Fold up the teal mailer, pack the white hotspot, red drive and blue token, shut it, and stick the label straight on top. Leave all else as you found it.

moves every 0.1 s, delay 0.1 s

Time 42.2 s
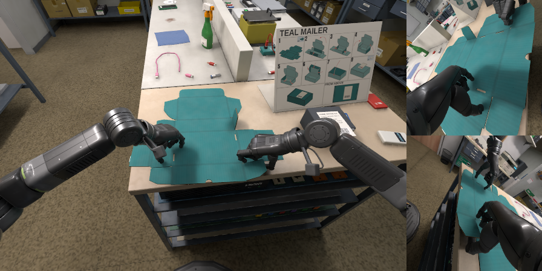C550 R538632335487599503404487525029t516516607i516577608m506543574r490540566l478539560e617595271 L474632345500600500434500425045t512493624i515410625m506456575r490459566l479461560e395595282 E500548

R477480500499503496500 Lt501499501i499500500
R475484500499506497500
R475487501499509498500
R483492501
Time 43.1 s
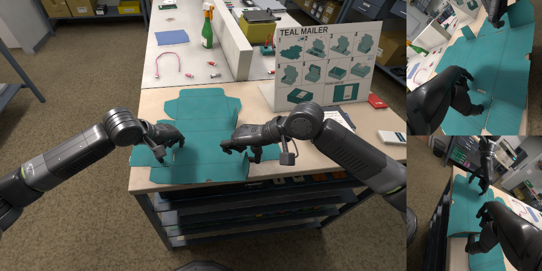C550 R527624335492600503407492535029t516516607i516577608m506543574r490540566l478539560e612594279 L474632345500600500434500425045t512493624i514410624m506456575r490459566l479461560e395595282 E500548

R486502502500509500500
R480505502500514500500
R480508502500516500500t500501500
R485511503500516500500
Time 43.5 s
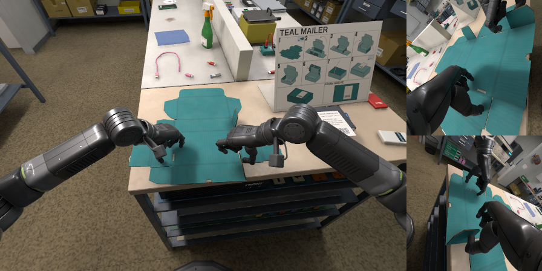C550 R522625336493600504412492547029t516516607i516577608m506543574r490540566l478539560e608597280 L474632345500600500434500425046t512494624i515410624m506456575r490459566l479461560e395595282 E500548

R490514503500516500500
R493518503500517500500
R495520502500517500500t499500499
R496517501501513500500
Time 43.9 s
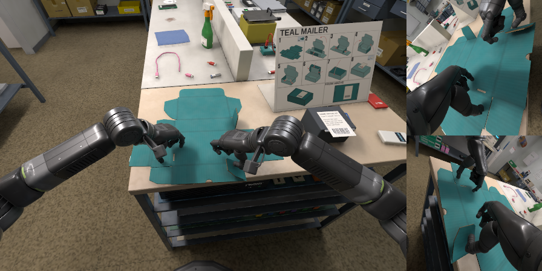C550 R518632337493600505425492566028t516517607i516577608m506543574r490540566l478539560e604603278 L474632345500600500434500425046t512494624i515410624m506456575r490459566l479461560e395595282 E500548

Lt500501500i500501501
R499503500500502499500
Rt501499500
hold
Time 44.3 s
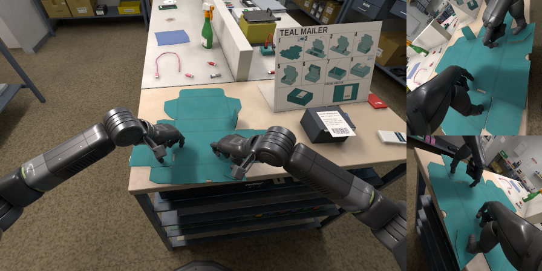C550 R518634337495600506432492572028t515518606i516577608m506543574r490540566l478539560e602605278 L474632345500600500434500425045t512493624i515410625m506456575r490459566l479461560e395595282 E500548

R500501500500499500500t501496502i499502502 Lt502501499i500503496
R503493500500497500500t501489511i499508510 Lt503497493i500508487
R508482500500494500500t500483517i499511517 Lt504491485i501511483
R515473504500494500500t498486515i500509513 Lt504490485i501506488
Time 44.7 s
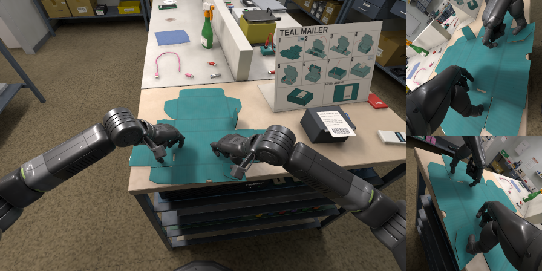C550 R518632337495600506430492571036t516512613i515583614m506543574r490540566l478539560e604603278 L474632344500600500434500425041t513492620i515418617m506456575r490459566l479461560e395596282 E500548

R520468509500495500500t501493508 L500501500t502496492i501503494
R524466512t500501502 Lt500501499i499500500
R525468516500498500500 L500497500t500495500i501506498m500500498r500500499l500500499
R522480528498499499500 L499488500t500498498i500501499m500500499r499500500l501500500
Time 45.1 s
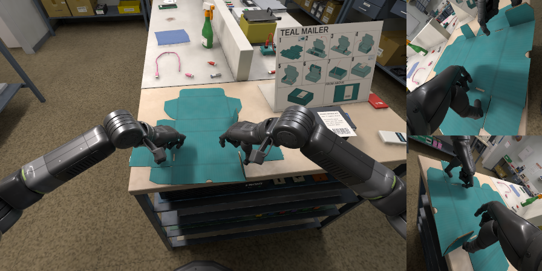C550 R526620341494600505426492567049t515503625i515590624m506543574r490540566l478539560e610595280 L474634344500600500434500425032t516486609i516422609m506456575r490459566l479461559e395596281 E500548

R518495538497499497500 L498478499500501500500t500495499i500503499r500500499l500500499
R510515530497500497500 L495474496501504500500t500501498i500497500m500500501r500500501l500500501
R505529515498500497500 L492478491501509499500
R501532503499500497500 L489490485501514498500
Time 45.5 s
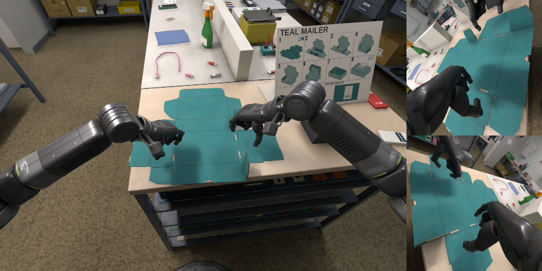C550 R533621353498600501425497566048t515504624i515589624m506543574r490540566l478539560e606593284 L473626343500600501432501427027t516482607i516424607m506456574r490460566l479461559e392592281 E500548

R500529499499500498500 L486502480501517497500
R499522498 L485510478501518497500e479491479
R499516499 L485511479502519497500
R500508499 L485512479502519498500
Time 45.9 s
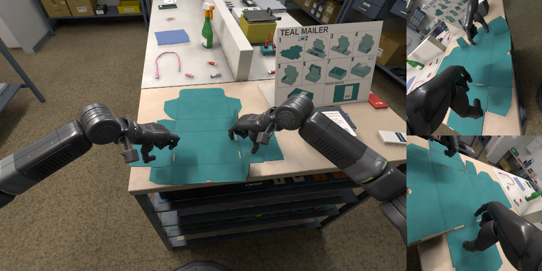C550 R533632353500600500425500566048t515503624i515589624m506543574r490540566l478539560e605597284 L468627336504600502417505445029t516483607i516422607m506456574r490460566l478461560e384589274 E500548

L487512481502518498500
Rt500502500 L492507488501512498500
hold
Rt501503500
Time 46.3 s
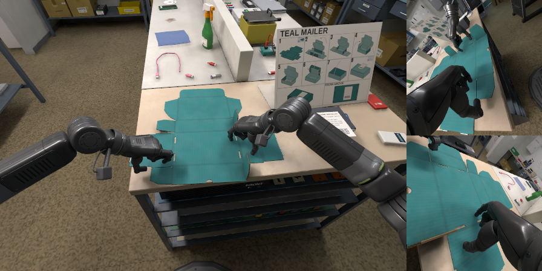C550 R533632354500600500425500566049t515502624i515590624m506543574r490540566l478539560e605597284 L463631330508600503407509464029t516483607i516422607m506456574r490460566l478461560e380588269 E500548

Rt500503500i500500501
hold
Rt500503500
hold
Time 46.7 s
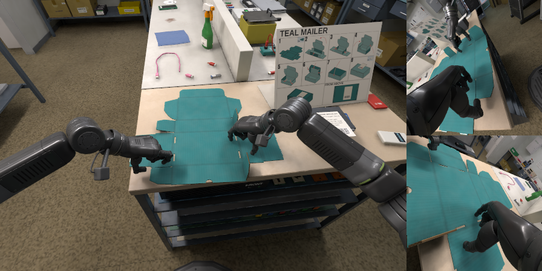C550 R533632354500600500425500566049t515503624i515590625m506543574r490540566l478539560e605597284 L463631330508600503407508463029t516483607i516422607m506456574r490460566l478461560e380588270 E500548

Rt500503500i501499500
L501500501
Rt499504500
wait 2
Ri501498500 L501505500
L502510500
L502513500
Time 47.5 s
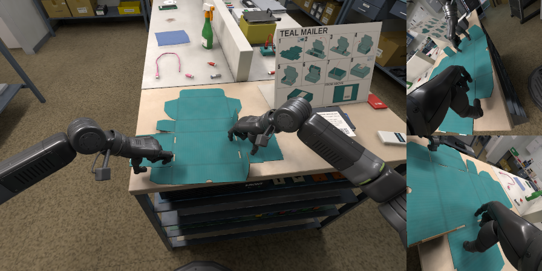C550 R533632354500600500425500566049t515503624i515591624m506543574r490540566l478539560e605597284 L464633330508600503407508463029t516483607i516422607m506456574r490460566l478461560e381589269 E500548

Rt499504500i501497501 L503512501
L505508501
L506503501
L506500501
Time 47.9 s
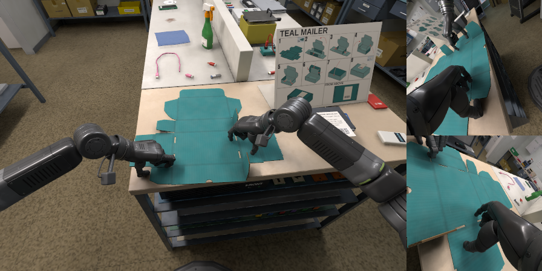C550 R533632354500600500425500566048t515503624i515590625m506543574r490540566l478539560e605597284 L465637331508600503407508464029t516484607i516422607m506456574r490460566l478461560e382590270 E500548

Rt498505500 L507499501
Ri501497500 L507497500
Rt498505500 L506494500
L505492501
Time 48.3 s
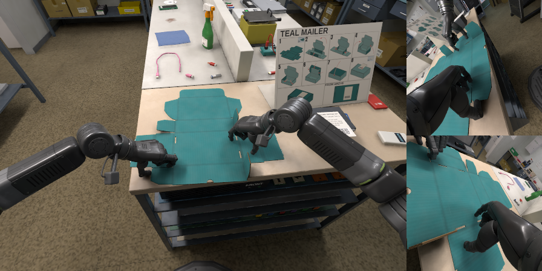C550 R533632354500600500425500566048t513504623i515590625m506543574r490540566l478539560e606597284 L467636331507600503407508464031t516485608i516422607m506456574r490460566l478461560e383591271 E500548

L505490501500500500500
L506488501t500497498
L507487501t500496498
L509485501
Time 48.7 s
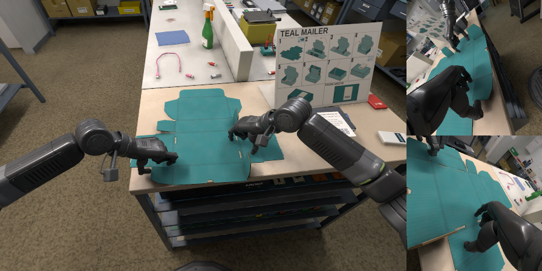C549 R533632354500600500425500566048t512504623i515589624m506543574r490540566l478539560e606597284 L467632331507600503407508464031t516485608i516422607m506456574r490460566l478461560e383590272 E500548

Rt500505501 L511485501t500496498
L509489501t500496498
Ri501498501
hold
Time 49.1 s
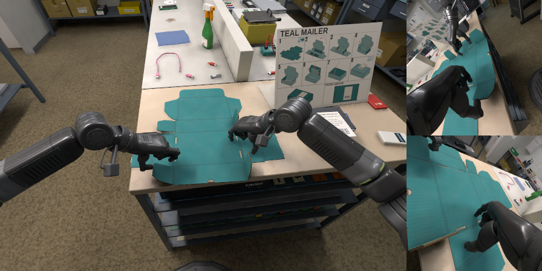C549 R533632354500600500425500566047t511504624i515589625m506543574r490540566l478539560e606597284 L469628331507600503407508464029t516483607i516422607m506456574r490460566l478461560e384589274 E500548

hold
Ri501499500 L494504499501499497500
L486509498502499495500
R501507499t501505500 L486517498502499495500
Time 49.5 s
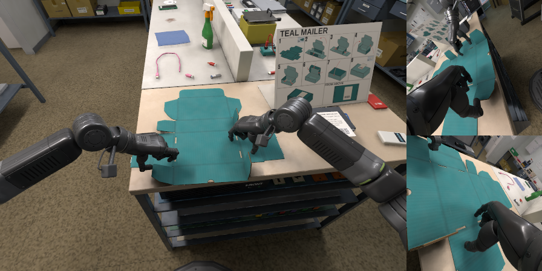C550 R533632354500600500425500566047t512504624i515589625m506543574r490540566l478539560e605597284 L466630330510599504408511463027t516481606i516422607m506456574r490460566l478461560e381589270 E500548

Ri501499500 L495520499502499495500t500502501
L507515500
L516504501
L520490502499500502500t500501500
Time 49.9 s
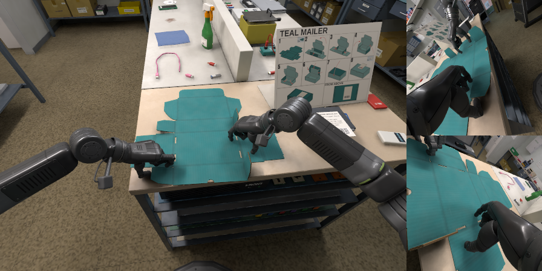C549 R533632354500600500425500566047t511504624i515589625m506543574r490540566l478539560e605597284 L467635330514599506409516462030t516484607i516422607m506456574r490460566l478461560e382591268 E500548

L521481502499500503500
Rt502505501i501500501 L523477503498499504500
L524480503498497505500
Ri500501500 L525483504499493504500
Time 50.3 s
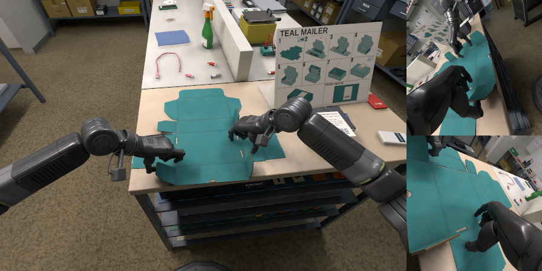C550 R533632354500600501425500566046t510505624i515589625m506543574r490540566l478539560e605597284 L475628331509599504409510461029t516483607i516422607m506456574r490460566l478461560e387592276 E500548

L524487504499491502500
Rt503505500 L516492503
Rt503504500 L507497501500497500500
hold
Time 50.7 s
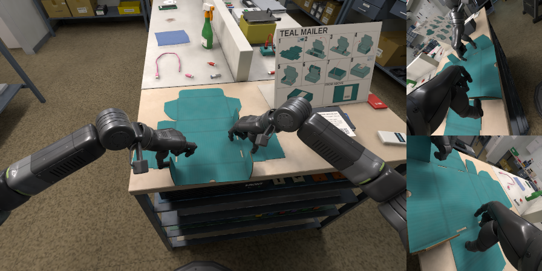C550 R533632354500600500425500566046t510505624i515589625m506543574r490540566l478539560e605597284 L482624332507600504412508453029t516483607i516422607m506456574r490460566l478461560e391593281 E500548

Ri500501500 L500499500
hold
L501499501
Rt504504500 L509501501500495500500
Rt504504501 L518502502500490500500
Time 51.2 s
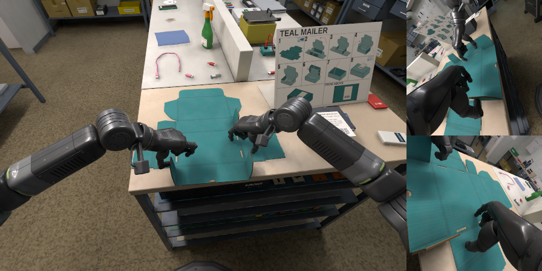C550 R533632354500600500425500566046t510505623i515589624m506543574r490540566l478539560e605597284 L482624332507600504413508452029t516483607i516422607m506456574r490460566l478461560e392594281 E500548

Ri500502500 L522505503500486500500t499500500
L520509505500483500500
Rt504503501 L514513505500482500500e517515503
L510516504500482500500
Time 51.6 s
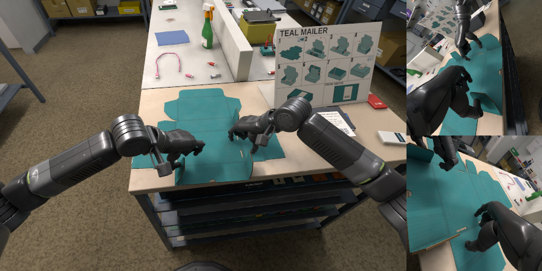C550 R533632354500600500425500566045t511506624i515589624m506543574r490540566l478539560e605597284 L490627334507600505424508435029t515483607i516422607m506456574r490460566l478461560e400600284 E500548

Rt504502500 L506519504500483500500
Rt504501500 L505521503500484500500t501500500
L502515502500489500500
L501507501
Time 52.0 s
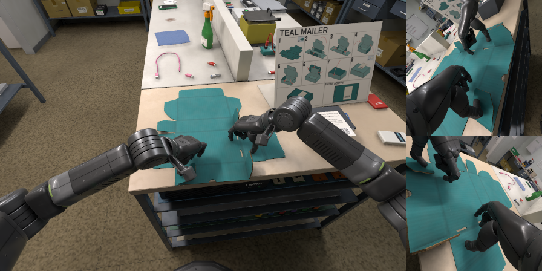C550 R533632354500600500425500566045t512506624i515589624m506543574r490540566l478539560e605597284 L493634335505600506441508419029t515483607i516422607m506456574r490460566l478461560e405606282 E500548

Rt503500500
Ri501502501
hold
Rt503500501 L497497500500502500500t502501500
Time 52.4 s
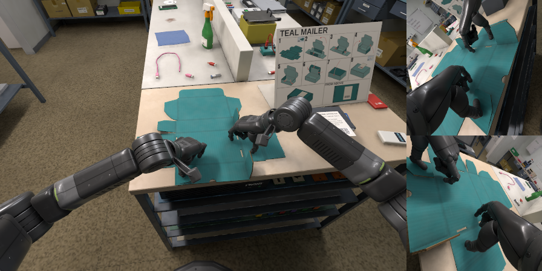C549 R533632354500600501425499566045t512506623i515589625m506543574r490540566l478539560e605597284 L493634335505600506443508418029t515483606i516422607m506456574r490460566l478461560e406606282 E500548

Rt503500501i501503500 L492484500500505500500
L484469503501509500500t502501500
Ri500503499 L475459508500514500500
L469463519500516500500t499500500
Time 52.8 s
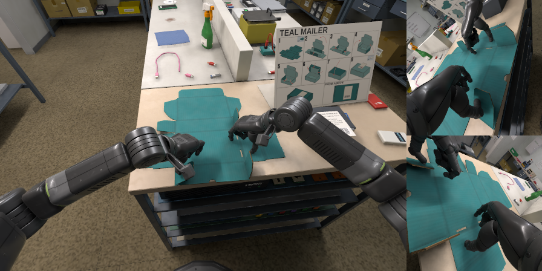C550 R533632354500600500425499566045t513506624i516589625m506543574r490540566l478539560e605597284 L488627335505600506436508423029t517484607i516422607m506456574r490460566l478461560e399599283 E500548

Ri500503499 L467476533500516499500t499500500
Rt502500500 L467492544500515499500
Ri500501500 L469501549501515499500
L470505550501515499500
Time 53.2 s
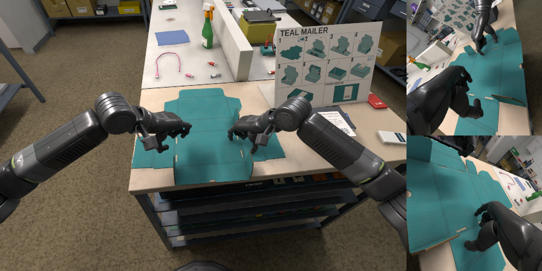C550 R533632354500600500425500566047t512505624i515591624m506543574r490540566l478539560e605596284 L474619352507600505420509441029t516483607i516422607m506456574r490460566l478461560e394590286 E500548

L471506550501514499500
L473511550501513499500
Ri499500500 L478520548502512498500
Rt502501501 L485522539502509498500
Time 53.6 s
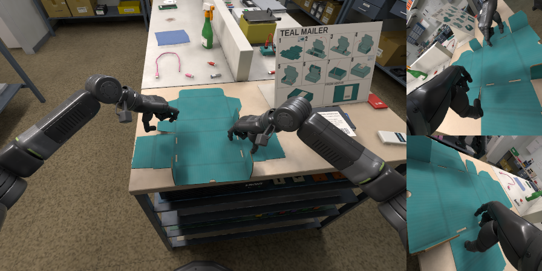C550 R533632354500600500425500566047t512505623i515591624m506543574r490540566l478539560e605597284 L464623369510599504411511456029t516483607i516422607m506456574r490460566l478461560e402588293 E500548

L492513521
Ri500499500
Rt501502501
hold
